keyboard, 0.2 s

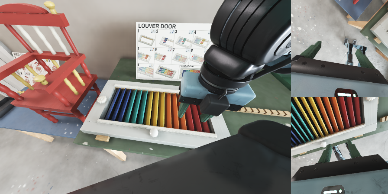R 130 239 132, 1 100 0, 98 -1 -22, 50. L -396 232 30, 0 100 0, 96 0 28, 110. Base. Camera 1261, 0 77 63, 100 0 0

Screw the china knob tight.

R> d15 r11 w2
